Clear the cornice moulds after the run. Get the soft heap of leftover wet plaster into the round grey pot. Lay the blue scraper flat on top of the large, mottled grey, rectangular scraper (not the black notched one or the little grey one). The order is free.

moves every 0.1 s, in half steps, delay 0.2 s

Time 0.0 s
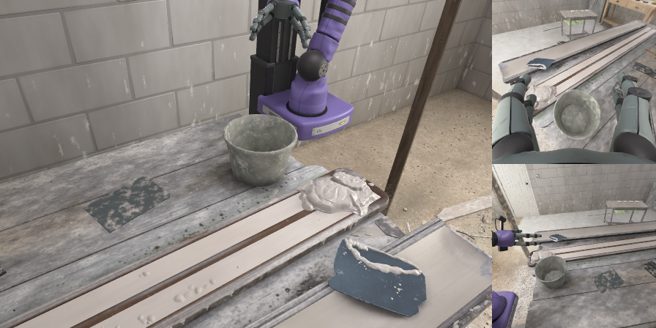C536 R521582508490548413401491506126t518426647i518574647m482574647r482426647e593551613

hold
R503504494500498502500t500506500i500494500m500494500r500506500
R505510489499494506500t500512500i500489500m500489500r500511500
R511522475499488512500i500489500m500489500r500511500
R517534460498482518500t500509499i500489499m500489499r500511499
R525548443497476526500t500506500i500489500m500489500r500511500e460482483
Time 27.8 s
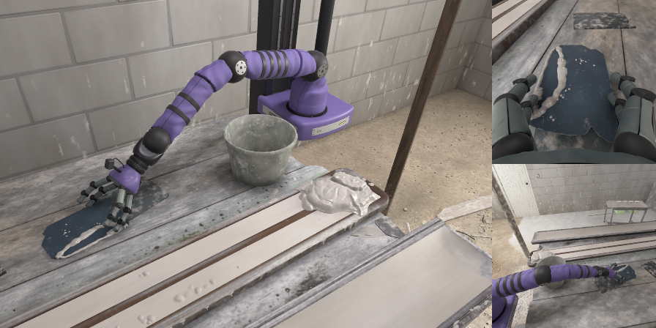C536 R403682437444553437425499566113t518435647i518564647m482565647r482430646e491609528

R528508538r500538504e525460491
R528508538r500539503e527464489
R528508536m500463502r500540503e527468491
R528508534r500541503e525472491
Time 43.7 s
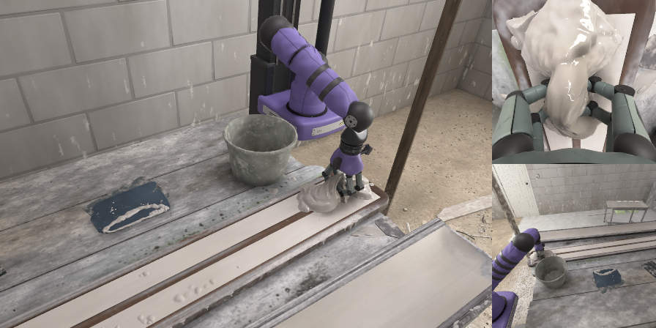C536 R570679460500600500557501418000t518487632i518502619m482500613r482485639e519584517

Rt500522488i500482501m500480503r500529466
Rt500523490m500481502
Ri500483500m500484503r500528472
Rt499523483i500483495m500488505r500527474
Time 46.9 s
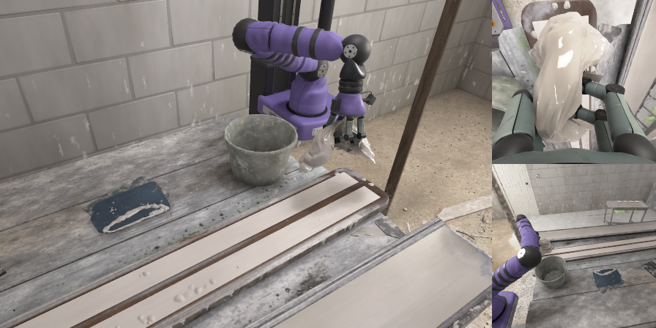C536 R564636464502595469546472416000t520491633i518492617m482483608r482487632e498587533

R433440536475526491500e458472604
R422456543477526491500e451494607
R412472548479526489500e447516607
R405482551483526488500e447532607
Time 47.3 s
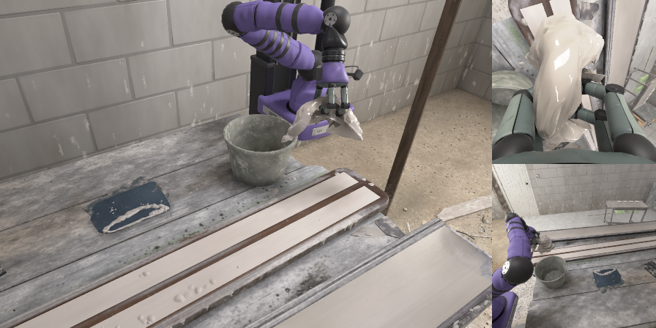C536 R550623471500587450527452417000t520491632i518492617m482483608r482487632e488583555

R408490550487524488500e454540603
R412498548489522491500e462544598
R416504548493518491500e471546589
R422510545497514492500e476548580
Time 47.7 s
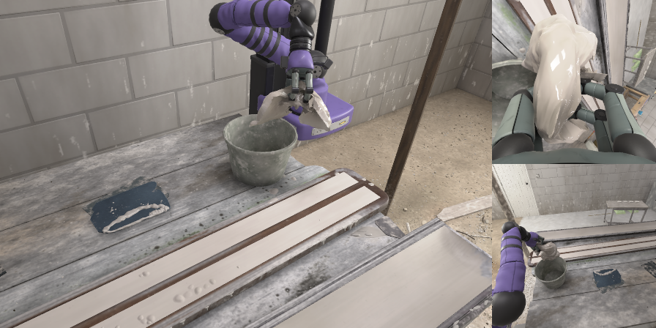C536 R527621483497579439505439421000t520491632i518492616m482482608r482487632e477592579

R435512541499510494500e484544567
R448512534500508496500e490536551
R463508524e496522534
R476504515502504498500e499510522
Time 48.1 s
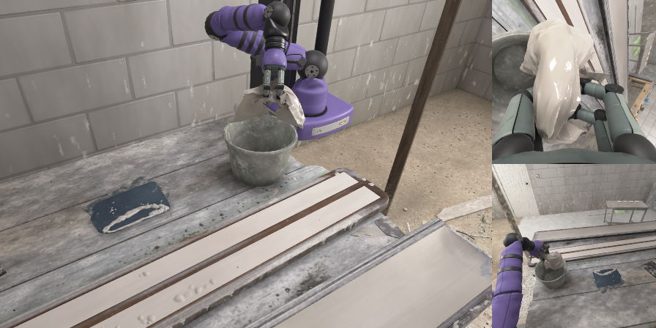C536 R515624490497578438497438422000t520491632i518491616m482482607r482487632e473603594

R489500509e501502510
Re502494502
Ri500488499
R500494502504500500500
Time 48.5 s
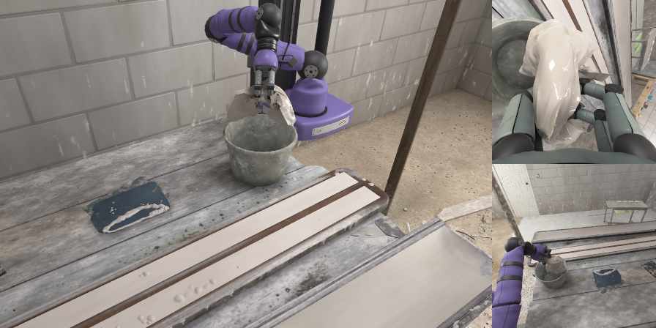C536 R511625492497578438495438422000t520491632i518491616m482482607r482487632e473605597

Rm500498513
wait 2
Ri500489499
hold
R502502502
R500510502504500500500
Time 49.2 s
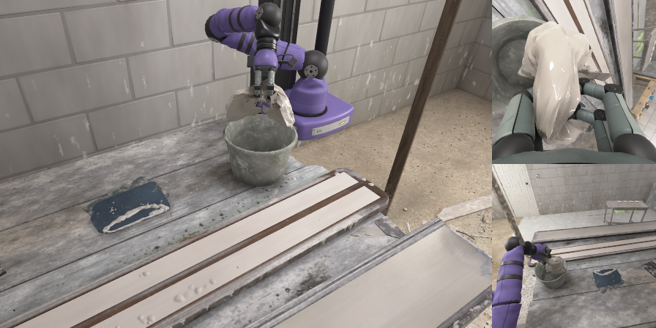C536 R511625492496579439495439421000t520491632i518491616m482481607r482488632e473604597

R500526502508500501500r500527476
R500540502512500499500
R500552502514500500500
R500560504514500500500
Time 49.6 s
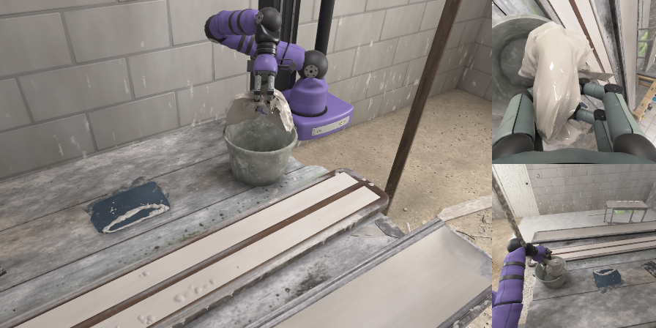C536 R511633492497582444495443418000t520491632i518491615m482481607r482488631e472606596

R500562504516500498500
R500562504518500498500e490520481
R500558504516500500500e492518479
R500554504516500500500
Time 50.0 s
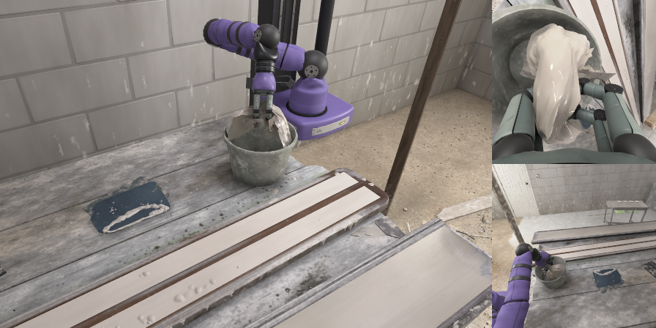C536 R511647493498588452495452413000t520491632i518491615m482481607r482488631e471610592

R500552504518500500500
R498550502518500500500i500489500
R498544504516502500500
R500538504514500500500
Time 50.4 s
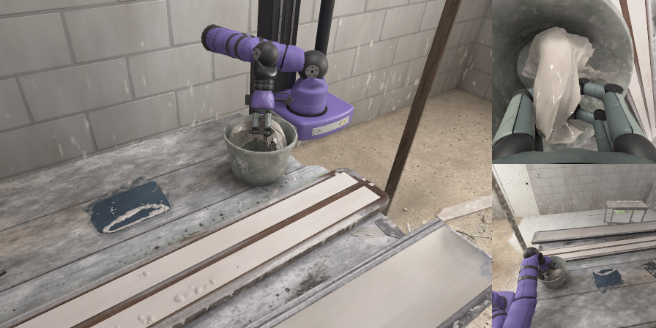C536 R511660493498593462495462408000t520492632i518491615m482481607r482488631e470612588

R500528504510500499500e496514485
R498516504506500501500e497510492
R500506504504500500500
hold
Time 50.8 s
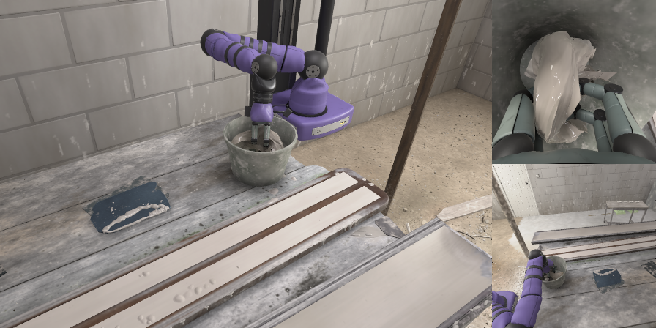C536 R511668494498595469495469405000t520492632i518490615m482481607r482488631e469615585

R500494502
R498494502
hold
hold
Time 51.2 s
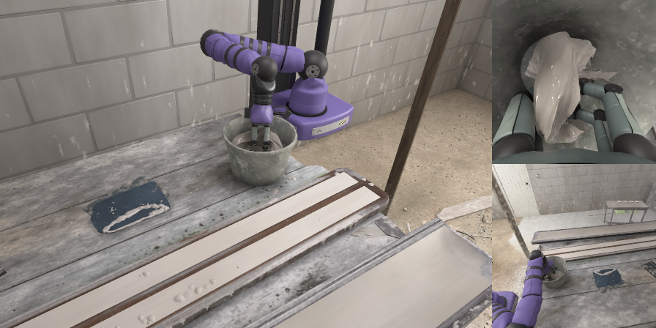C536 R511668494498595469495469405000t520492632i518490615m482481607r482489631e469615585

R500498500500500500500t498520484i500492504m500501515r500524480
Rt499502503i500513522m500523532r500507501
Rt499467515i500550533m500554541r500470516
Rt500453512i500564531m500573540r500451513
